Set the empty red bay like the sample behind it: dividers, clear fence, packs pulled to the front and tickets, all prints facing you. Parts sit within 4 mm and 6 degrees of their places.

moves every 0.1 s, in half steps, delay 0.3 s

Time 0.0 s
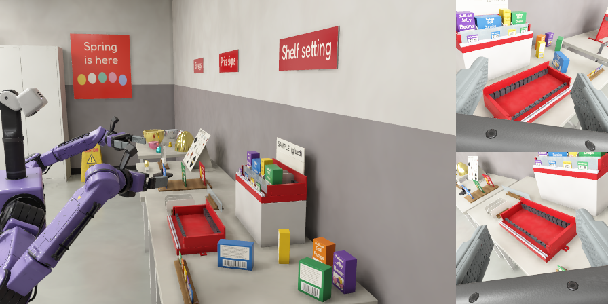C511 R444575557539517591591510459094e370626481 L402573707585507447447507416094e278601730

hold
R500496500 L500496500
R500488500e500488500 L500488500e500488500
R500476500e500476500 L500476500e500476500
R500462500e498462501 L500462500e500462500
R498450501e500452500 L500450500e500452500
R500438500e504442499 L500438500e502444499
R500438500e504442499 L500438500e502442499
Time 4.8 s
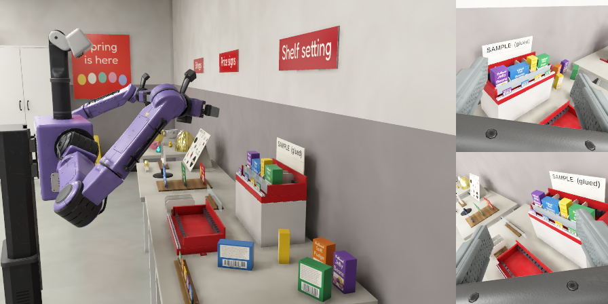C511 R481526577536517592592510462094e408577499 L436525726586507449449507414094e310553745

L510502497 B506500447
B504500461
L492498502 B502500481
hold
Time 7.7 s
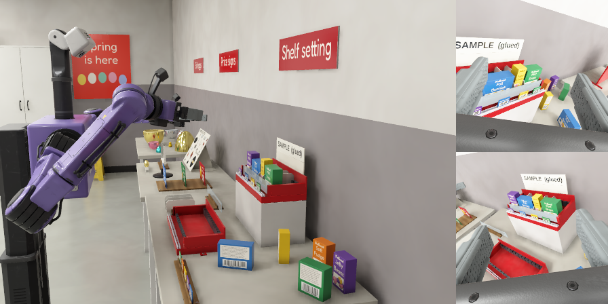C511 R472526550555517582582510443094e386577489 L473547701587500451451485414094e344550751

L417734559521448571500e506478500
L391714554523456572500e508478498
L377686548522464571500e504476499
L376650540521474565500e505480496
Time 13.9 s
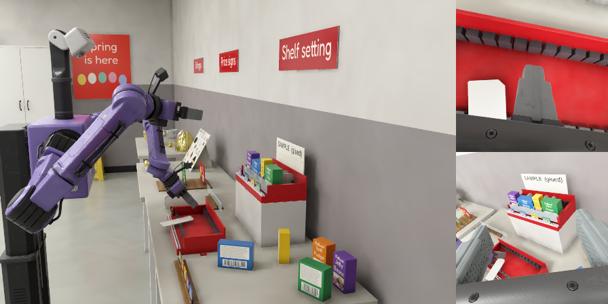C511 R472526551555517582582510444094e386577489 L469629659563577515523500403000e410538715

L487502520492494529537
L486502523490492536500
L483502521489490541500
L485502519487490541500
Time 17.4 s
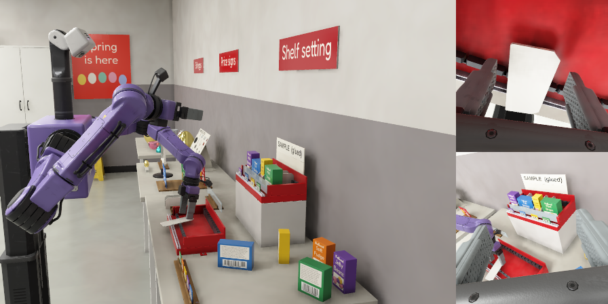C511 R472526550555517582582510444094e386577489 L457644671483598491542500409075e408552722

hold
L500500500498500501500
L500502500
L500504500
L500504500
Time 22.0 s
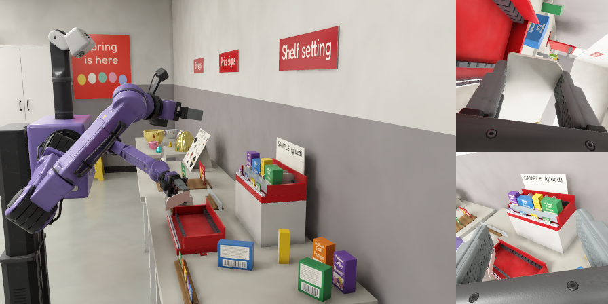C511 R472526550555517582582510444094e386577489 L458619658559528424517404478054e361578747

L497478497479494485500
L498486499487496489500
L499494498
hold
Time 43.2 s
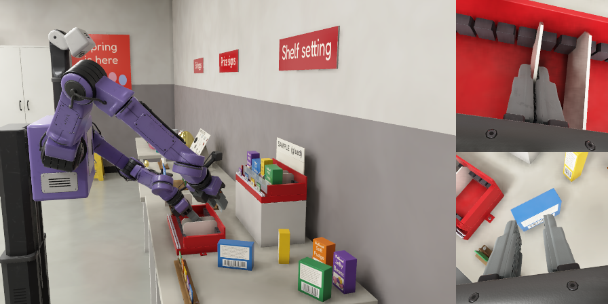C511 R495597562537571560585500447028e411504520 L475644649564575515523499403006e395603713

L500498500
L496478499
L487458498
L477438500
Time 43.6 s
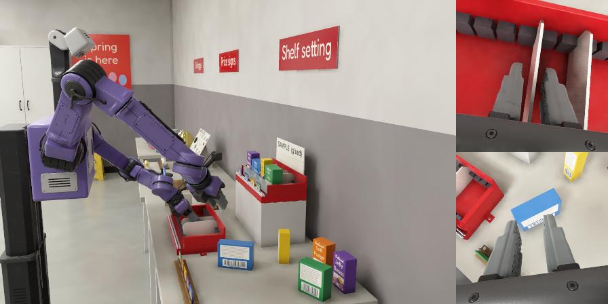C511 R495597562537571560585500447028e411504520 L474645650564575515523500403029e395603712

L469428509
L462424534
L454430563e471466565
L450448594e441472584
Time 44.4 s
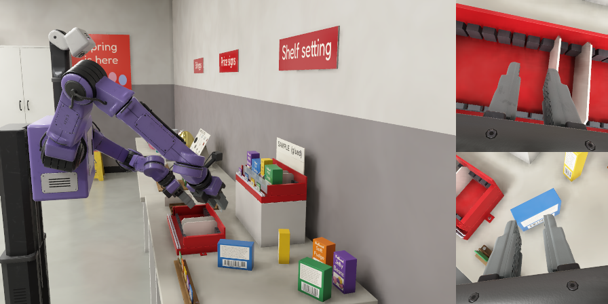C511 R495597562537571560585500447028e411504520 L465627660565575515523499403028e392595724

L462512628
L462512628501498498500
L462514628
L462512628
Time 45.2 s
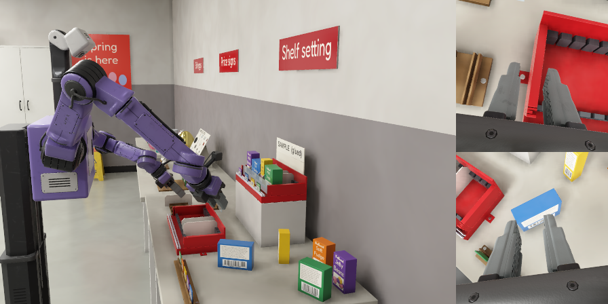C511 R495597562537571560585500447028e411504520 L451629703566574516524500403028e355577748

L462512628
L464512619e454422491
L468510607501500498500e462440490
L476508584e477456492
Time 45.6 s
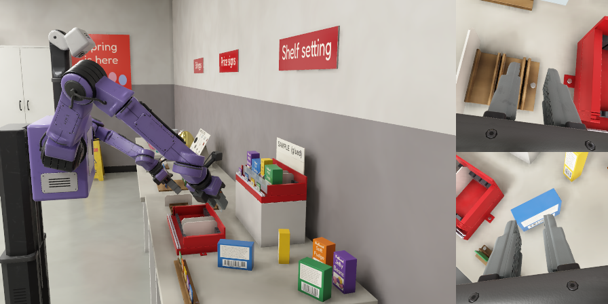C511 R495597562537571560585500447028e411504520 L445631724566574515523500403028e340561751

L484504559
L490502532
hold
hold
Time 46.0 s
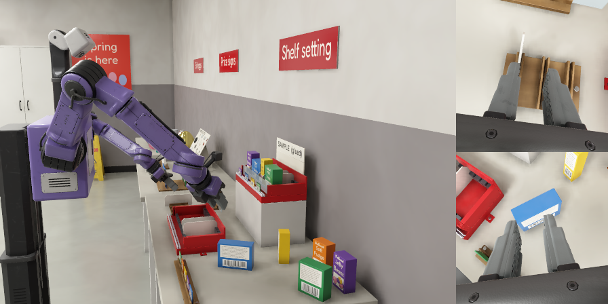C511 R495597562537571560585500447028e411504520 L440633741567573515523500403028e333550749

hold
L509518504
L518534505
L521548507
L518548505
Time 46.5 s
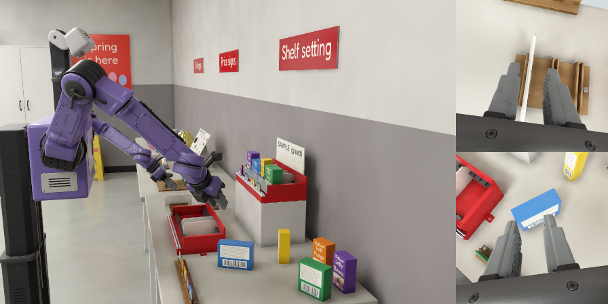C511 R495597562537571560585500447028e411504520 L439633744567573516523500403028e332548749

L516548504
L513546502
L511544501
L509536502
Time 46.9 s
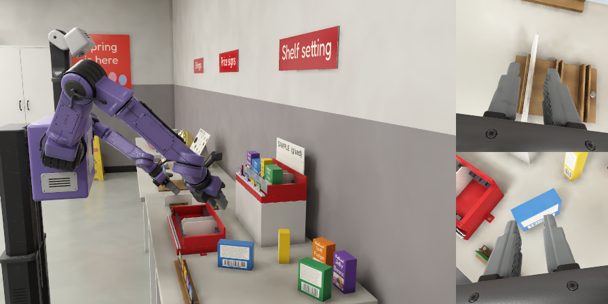C511 R495597562537571560585500447028e411504520 L442639745567573516523500403028e335554750

L506524500499500502500
L502512501
hold
hold
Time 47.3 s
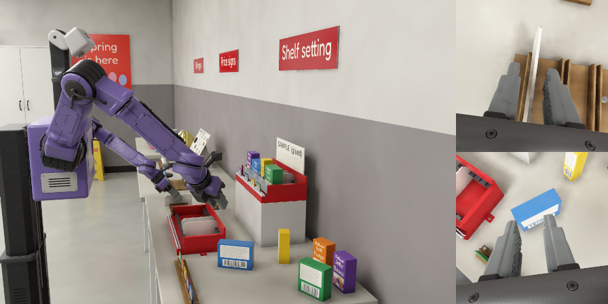C511 R495597562537571560585500447028e411504520 L444647745567573516523500403028e339560750

hold
L500500500500500500472
hold
hold
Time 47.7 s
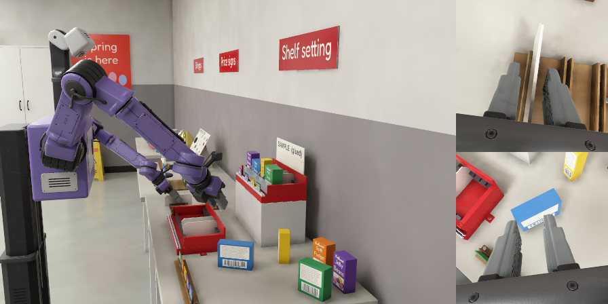C511 R495597562537571560585500447028e411504520 L444648745566574515523500403028e339561750

hold
L500490500
L500472500
L505450488
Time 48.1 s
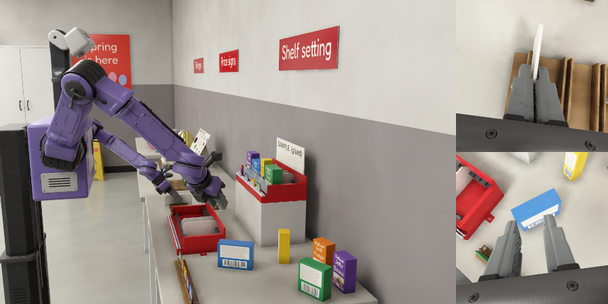C511 R495597562537571560585500447028e411504520 L444648745566574515523500403007e339561750

L510438464
L521438436
L530448408
L537458391
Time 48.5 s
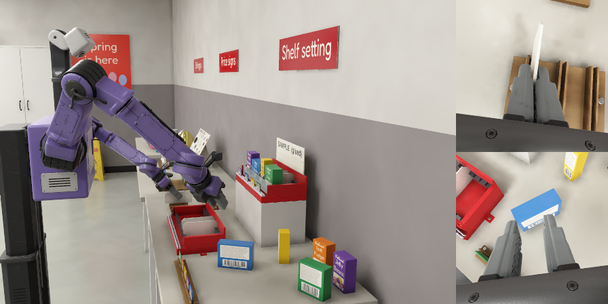C511 R495597562537571560585500447028e411504520 L444643744566574515523500403007e338559750

L539468383
L538476381e557574494
L540480378
L538482381
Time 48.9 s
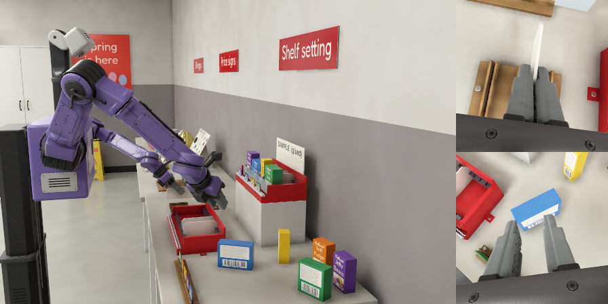C511 R495597562537571560585500447028e411504520 L449635729566574515523500403007e341561751

L540482378
L540484378
L540490378
L538498385499500498500e595566447
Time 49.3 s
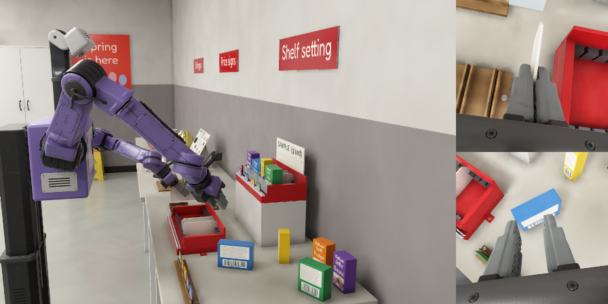C511 R495597562537571560585500447028e411504520 L456631709566574515523500403007e351574749

L534510394e586560444
L526520416
L517526443
L508524471500500500500
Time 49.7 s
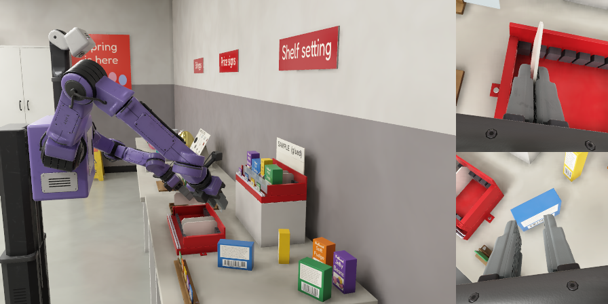C511 R495597562537571560585500447028e411504520 L463630689566574515523500403007e367586743

L503516489
hold
hold
hold
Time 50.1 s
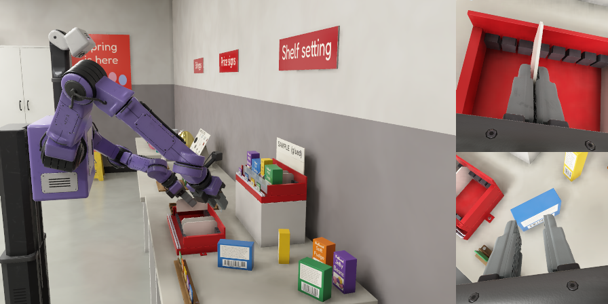C511 R495597562537571560585500447028e411504520 L466634680566573516523500403007e376593736

hold
L500504500
L501508502
L502512501
L502514501
L502514499
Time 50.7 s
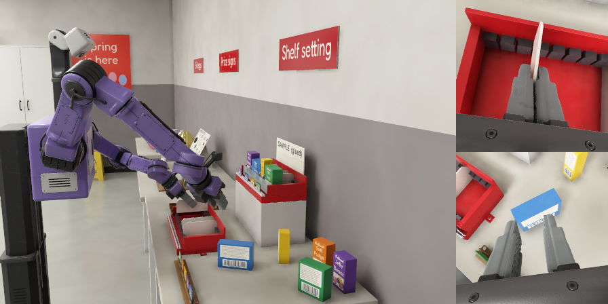C511 R495597562537571560585500447028e411504520 L466635680566574515523500403007e376593736

L500514500
L500512500
L500512500
L500512500
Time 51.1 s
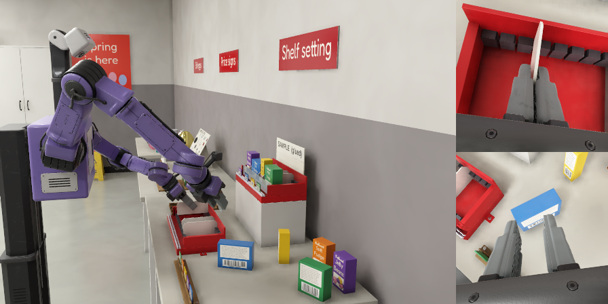C511 R495597562537571560585500447028e411504520 L467637680566574515523500403007e376594735

L500512500
L502512501
L502512501
L502514501
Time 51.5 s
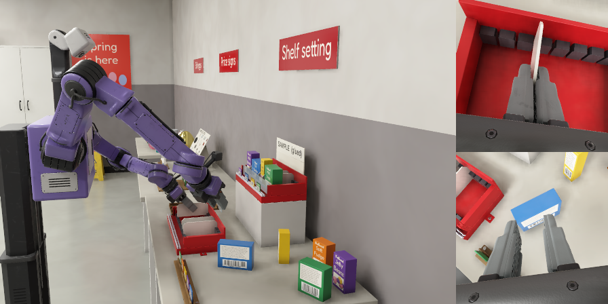C511 R495597562537571560585500447028e411504520 L467639680566574515523500403007e376595735

L502514501
L502514499
L500512500
L500512500
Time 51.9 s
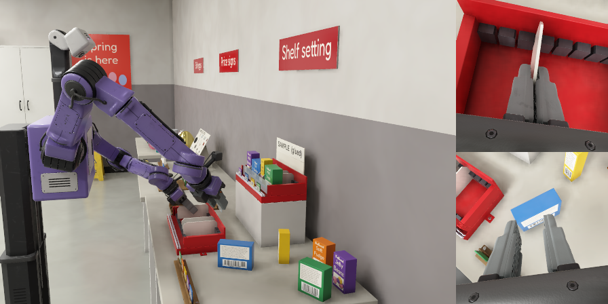C511 R495597562537571560585500447028e411504520 L467642680566574515523500403007e376595735

L500512500
hold
hold
hold
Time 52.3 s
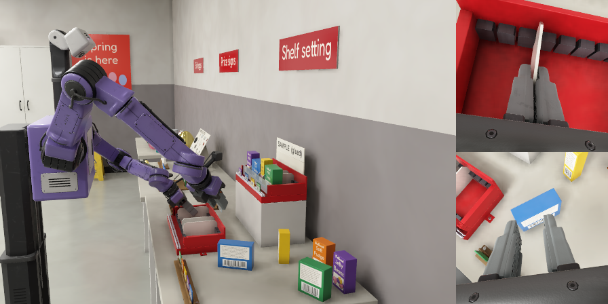C511 R495597562537571560585500447028e411504520 L467644680566574515523500403007e376596734

L500502500500500500521
L498498501
L494482500
L487462498e496490507
L479438500500504500500e492480517
L473424506501510502500e483468528
L470422534501518504500
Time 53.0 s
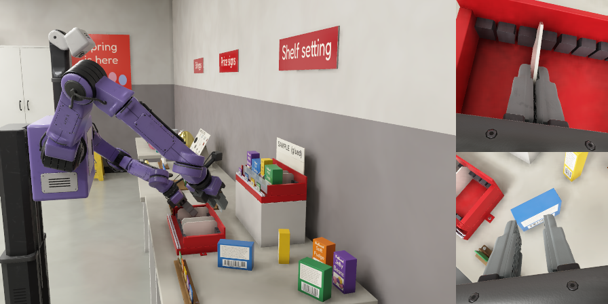C511 R495597562537571560585500447028e411504520 L467644680566574515523500403007e375596734

L472426562500526506500
L477446594500534508500
L482464611498538509500
L488482622498538509500
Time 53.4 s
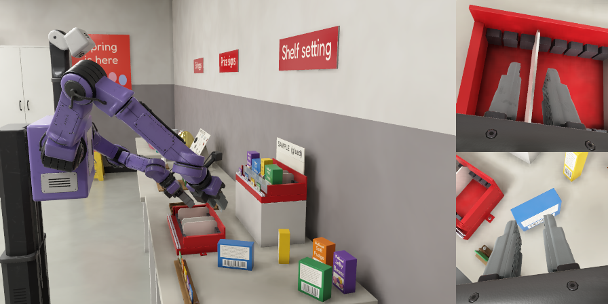C511 R495597562537571560585500447028e411504520 L463632681566574512518500402028e373591739

L492492625500536508500
L495500626500534506500
L497504628500532506500
L497504628500532506500
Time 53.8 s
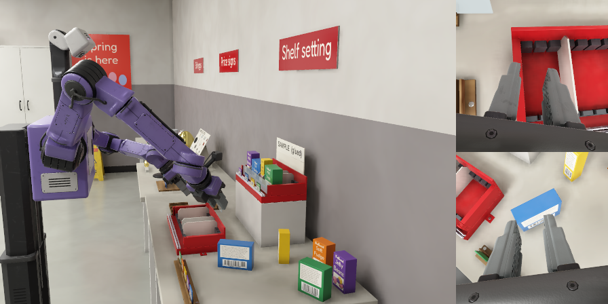C511 R495597562537571560585500447028e411504520 L460625698563577499498501400028e358576748

L497504628500530506500
L495504628502530506500
L495506626502528506500
L495504620501526504500
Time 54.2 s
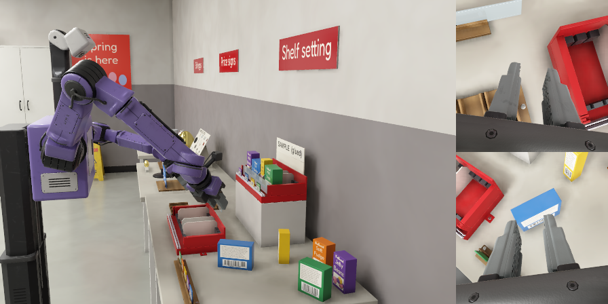C511 R495597562537571560585500447028e411504520 L459626719559580487478500402028e348566751

L496506607501522504500
L497504584502518501500
L498504557502512501500
L499500532
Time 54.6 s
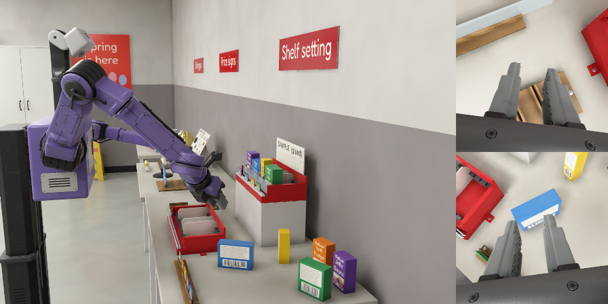C511 R495597562537571560585500447028e411504520 L458627741553582479463500407028e347564751

R499500498
hold
hold
hold
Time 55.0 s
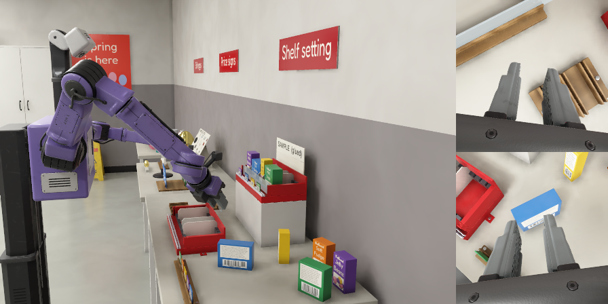C511 R495597562537571560585500447028e411504520 L457627753550583475455500411028e349565751

hold
B506500500
B519500500
B536500500
B548500500
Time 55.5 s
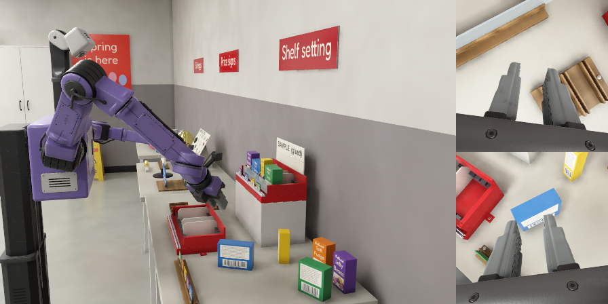C511 R495597562537571560585500447028e411504520 L457627753550583475455500411028e349565751

B553500500
B551500500
B542500500
L491494498 B527500500
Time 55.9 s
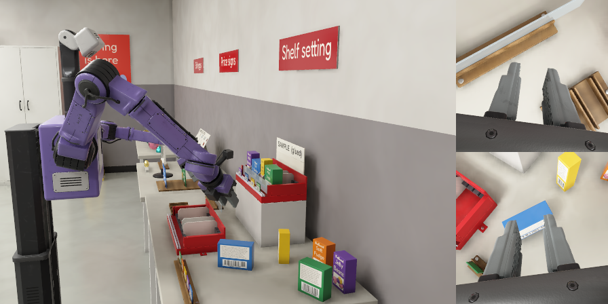C511 R506597565537570560585500447028e423504523 L469626756551583476455501410028e361565754

hold
hold
hold
L498498499500500500500
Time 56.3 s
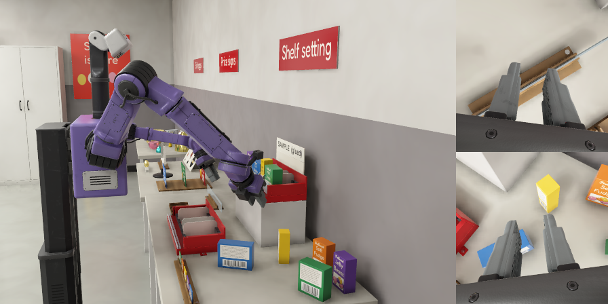C511 R526598569537571560585501448028e441504528 L488628761550583475455500411028e378565758

hold
hold
hold
hold
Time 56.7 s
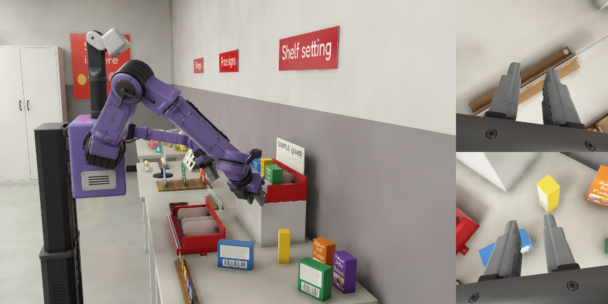C511 R524597569537571560585500447028e441504528 L486627760551583475455501411028e379565758

L496502501500506500504
L498508501500514500500
L499514502500526500500
L497518503500534500500
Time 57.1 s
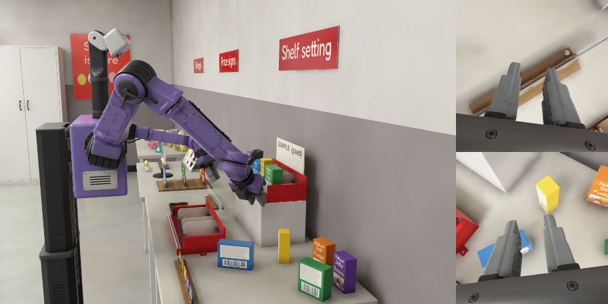C511 R525597569537571560585500448028e441504528 L487627761550583475455500411028e379565758

L495518504500542500500
L493518504500544500500
L495518504500546500500
L495518504500548500500
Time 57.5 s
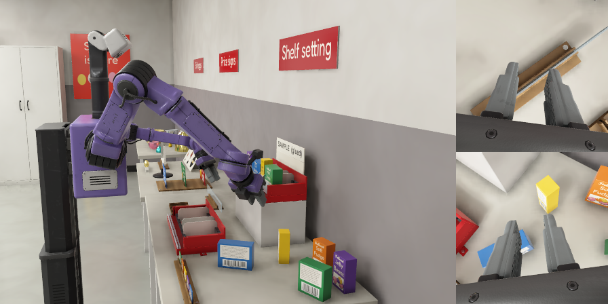C511 R525597569537571560585500448028e441504528 L487629761547583470445500417032e381567758

L495520504500548500500
L493518504500548500500
L491518505500548500500
L491518505500548500500
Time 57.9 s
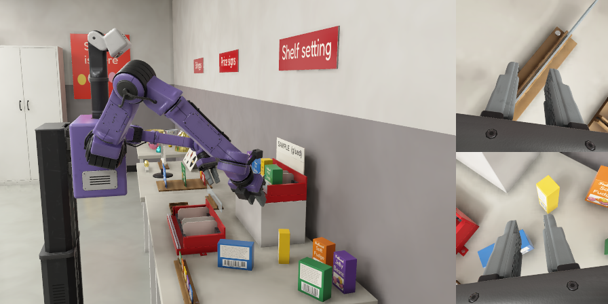C511 R525597569537571560585500447028e441504528 L486632762537583458425500434032e388570757

L493520504500546500500
L495520504500540500500
L496526501500530500500
L498534501502518499500
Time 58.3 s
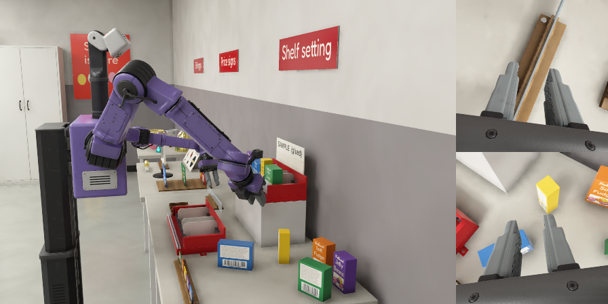C511 R525597569537571560585500447028e441504528 L484635762524583449410500457032e397573755

L499542496
L498546494
L500544492
L501540496500500500500
